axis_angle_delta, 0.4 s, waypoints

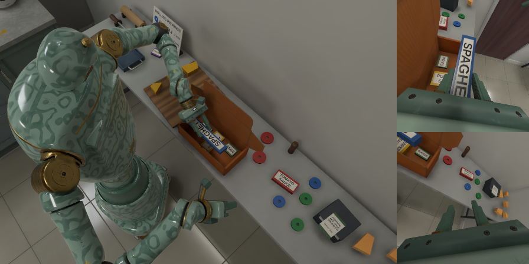R 538 -200 235, 60 39 -70, 78 -10 61, 40. L 422 119 146, 54 -54 -65, -67 -74 5, 41. Base. Camera 480 -458 1227, -7 46 -88, 99 13 -1

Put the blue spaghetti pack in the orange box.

right position: 0.0 0.0 0.0; rotation: 0.85 -0.04 0.53 0.1
left position: 1.6 -0.2 -0.8; rotation: 0.82 0.25 0.52 6.4; gripper: 3.7
base: 0.0 0.0 0.0
